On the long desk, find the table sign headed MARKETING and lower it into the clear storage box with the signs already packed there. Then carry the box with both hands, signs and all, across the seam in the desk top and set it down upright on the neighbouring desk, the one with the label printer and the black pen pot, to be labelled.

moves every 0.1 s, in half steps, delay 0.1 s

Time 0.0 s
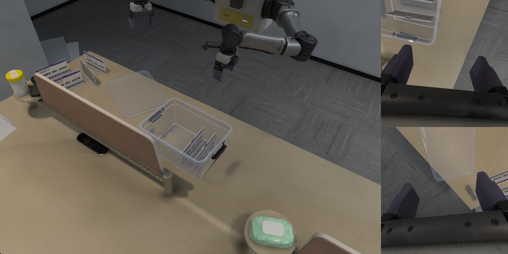C546 R441683613496599486412490454094e432660697 L538694527491600499558507581094e621667539

hold
R500504500 L500504500
R500512500e500512500 L500512500e500512500
R500524500e500526500 L500524500e500526500
R500536500e500536500 L500536500e500536500
R500544500e500542500 L500544500e500542500
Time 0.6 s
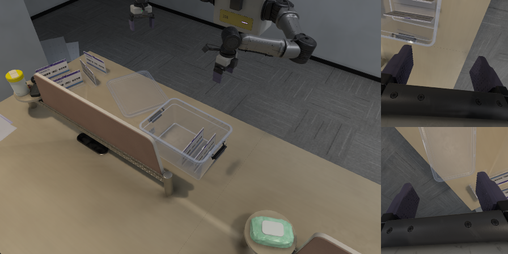C546 R441688613496599486412490454094e432665697 L538699527491600499558507581094e621672539

R500554500e500548502 L500554500e502548500
R500552500e500548502 L500554500e502548500
R500544502e500544500 L500546500e500546500
R500540500e500542500 L500538500e500542500
R500540500e500542500 L500540500e500540500
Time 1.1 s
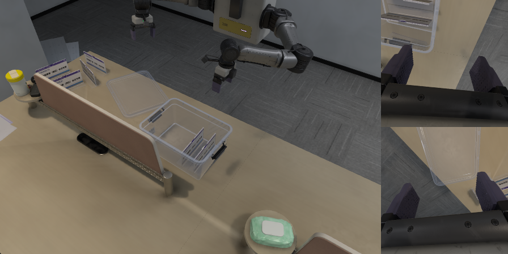C546 R441702613496599486412490454094e432677697 L538712526491600499558507581094e621684539

R500542500e500542500 L500542500e500542500
R500542500e500540500 L500542500e500542500
R500542500e500540500 L500542500e500542500
R500540500e500540500 L500540500e500540500
R500538500e500540500 L500538500e500540500
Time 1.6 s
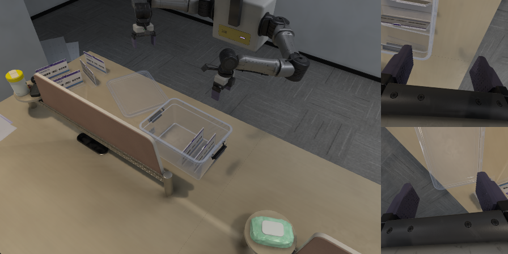C546 R441712613496599486412490454094e432686698 L538723526491600499558507581094e621694539

R500538500e500540500 L500538500e500540500
R500538500e500540500 L500538500e500540500
R500538500e500540500 L500538500e500538500
R500536500e500538500 L500538500e500538500
R500532500e500536498 L500532500e500536500
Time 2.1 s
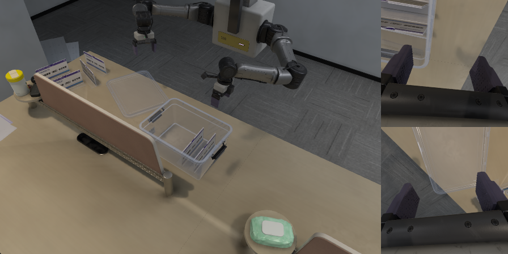C546 R441723613496599486412490454094e432699697 L538734526491600499558507581094e621706539

R500522500e500528498 L500522500e500526502
L500510500e500512500
Le500504500
hold
R500504500
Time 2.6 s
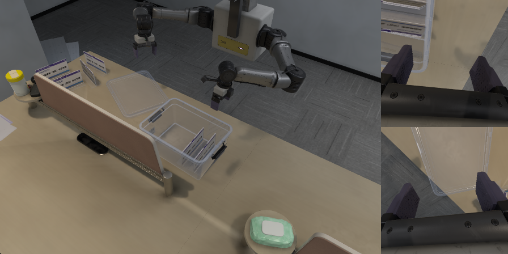C546 R441726613496599486412490454094e432703697 L538737526491600499558507581094e621710539

hold
R500502500
B500492504
B500477510
B500461516
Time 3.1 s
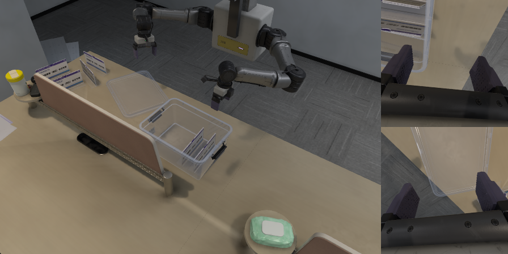C546 R440727612496599485413490452094e429703698 L538737527491600498557507582094e620710542

B499451520
B499449522
B499454520
B498466515
B498483508
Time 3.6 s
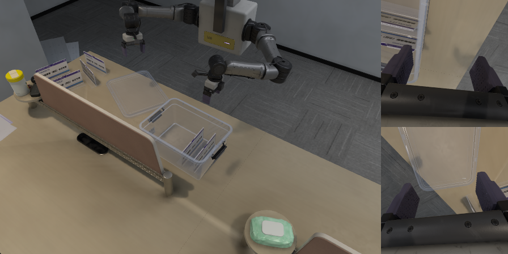C546 R422726618497599486416490446094e408703701 L527737540491600498551507586094e609710560

hold
hold
hold
hold
hold
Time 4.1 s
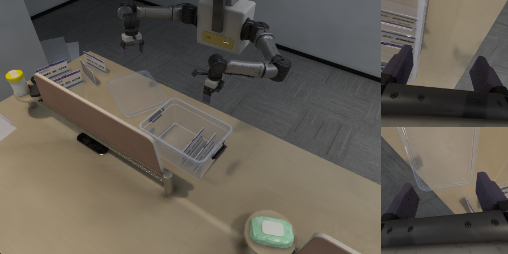C546 R423726617497599485417490446094e407703701 L528737540491600498551507586094e609710560

hold
hold
hold
hold
R495500506498504502500
